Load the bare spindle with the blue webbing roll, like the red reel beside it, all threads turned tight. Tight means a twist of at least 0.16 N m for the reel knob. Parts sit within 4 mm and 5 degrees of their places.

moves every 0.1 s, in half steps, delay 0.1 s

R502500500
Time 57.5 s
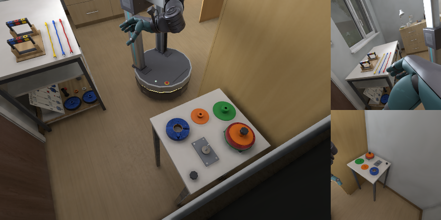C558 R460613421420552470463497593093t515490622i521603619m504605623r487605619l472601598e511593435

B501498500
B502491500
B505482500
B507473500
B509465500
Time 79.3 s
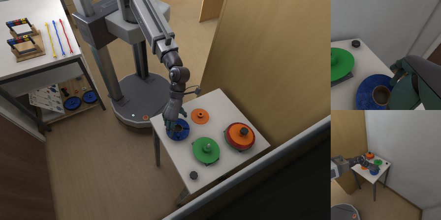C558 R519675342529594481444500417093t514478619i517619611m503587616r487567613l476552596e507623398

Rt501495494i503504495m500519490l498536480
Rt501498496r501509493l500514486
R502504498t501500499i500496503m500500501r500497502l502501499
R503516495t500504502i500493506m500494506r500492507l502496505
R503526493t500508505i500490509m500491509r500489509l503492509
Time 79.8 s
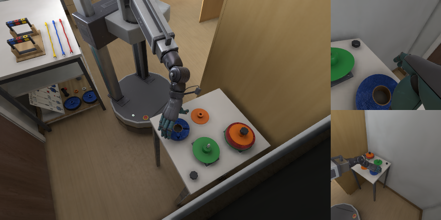C558 R519675342529594481444500417093t515464605i521630600m504631604r487631601l469622580e507623397

R503532495t500509508i500489509m500489509r500489509l502491509
R502532498t500512509i500489509m500489509r500489508l501491509
R502522500t500511507i500489508m500489508r500489508l501490508
R500512500t500511506i500489507m500489507r500489507l500490507
Ri500489506m500489505r500489505l500491506
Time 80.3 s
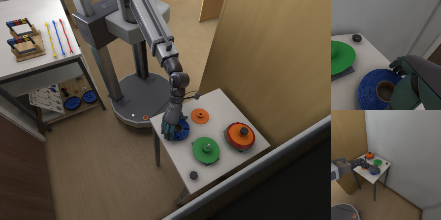C558 R520682341529594481444500417093t515477616i521613614m504615617r488614615l471608594e508629396

Rt500498500i500491504m500489503r500489502l500492505
Rt500495497i500496501m500499500r500499501l500498502
Rt501505502i499495501m500501499r500499500
Rt500514505i499492502m500498500r500498501
Rt500516506i500491503r500497501
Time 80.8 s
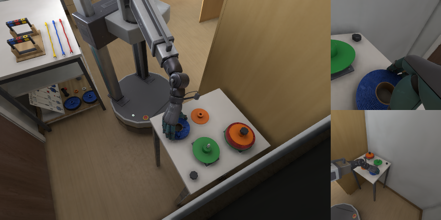C558 R520682341528594481444500417093t516478617i521604618m504606621r487605619l471599600e507630397

R502502498t500515504i500485504m500489502r500497501l501500500
Rt499520502i500481505m500489502l501497502
R502498498l501495503
R502474498t497519503i499481505
R504444497500498500500t496517502i499479505m500489502r500497501
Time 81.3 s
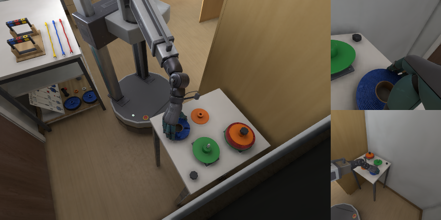C558 R520682341528594481444500417093t517485620i522606618m504605622r487603620l472597601e508629396

R510424490i499481505
R522420479500496500500
R541432461500494500500
R555448448
R564462443500496500500t495517502i500482505r501497501
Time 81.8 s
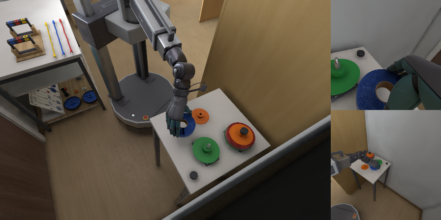C558 R525664336529594482447500415093t517484620i521605618m503605622r487603620l472595602e511615392

R568468440500494500500
R566470440
R564474441500496498500
R561496445500496498500
R550524454498496500500t496516501m501489501
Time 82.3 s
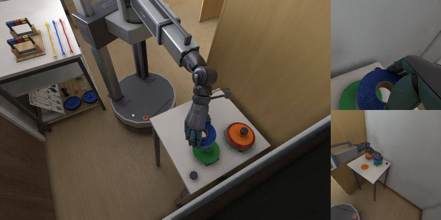C558 R542655320530594483450501413093t516484620i522605619m504605622r488604620l472595602e526607376

R530548474498496500500
R511558492500496500500
R500552500
R498536500
R500520500
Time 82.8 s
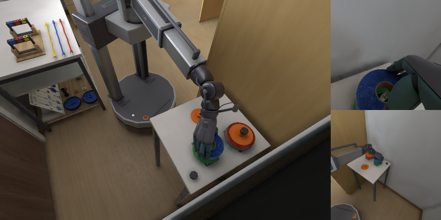C558 R550667314530594484453500412093t516484620i522605619m504605622r488604620l472595602e532617369

Rt495515501i499481504r500495501
hold
Ri499479505
hold
hold
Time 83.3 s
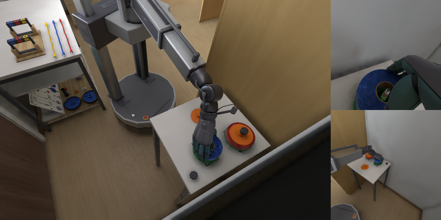C558 R550669314530594484453500412093t515484620i522604619m504605622r488603620l472595602e532619369

R500502500498500498500t497515502i499482504r500496501
R498504500495500497500
R498508500
R498510500498500500500
R500508500
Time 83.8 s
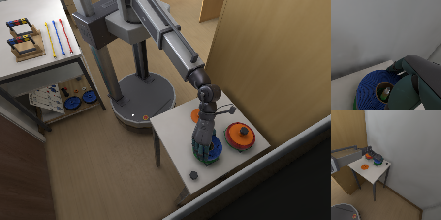C558 R549670314531593482453499412093t514483620i522604619m504604622r487602620l472595602e531621370

R502508500t498515502i499482504m501491501
R502508500
R500508500t499515502i499480504r500496501
R500510500
R500510498
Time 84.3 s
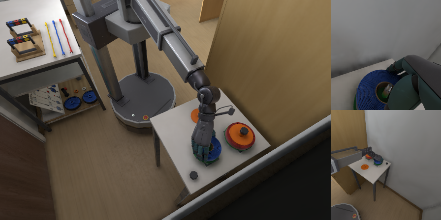C558 R549673314531593482453498412093t515483620i522604619m504604622r487602620l472595602e531623370

R500508498
R500508500
R500510500
R500510500
R500508500
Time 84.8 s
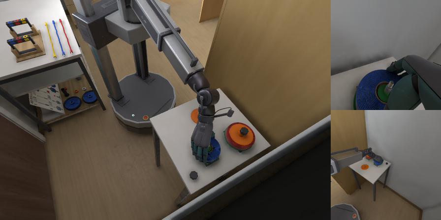C558 R549676314531593482453498412093t515483620i522604619m504604622r487602620l472595602e531626370

R502508500
R502508500
R500500500
hold
R502500498t495515502r501496501
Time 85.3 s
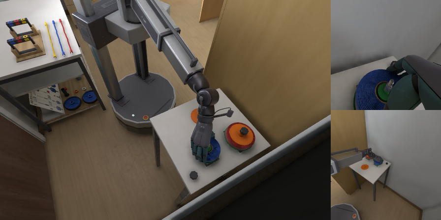C558 R549676314531593482453498412093t517483620i522604619m504604622r487602620l472595602e531626370

hold
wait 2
Rt500511502i499486504m500493501r501497501
R500502500500498500500t499503500i500496501m500498500r500499500
Rt500499500i500501500m500501500r500501500
R502500498t499499499l500501500
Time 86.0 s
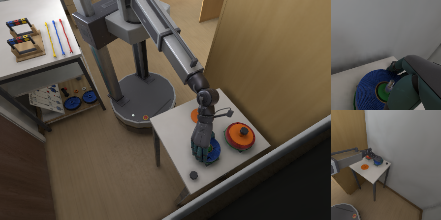C558 R549676314531593482453498412093t517483619i522604619m504604622r488602620l472595602e531626370

Ri500501499m500501500r500501500l500501499
R500496500t500500499i500501499m500501500r500501500l500502499
R500478500t500498498i500506496m500503499r500503499l500503498
R500458500500502500500t500495496i500510494m500508496r500509496l500506496
R500444500t497493496i500510493m500512493r500511494l500508495
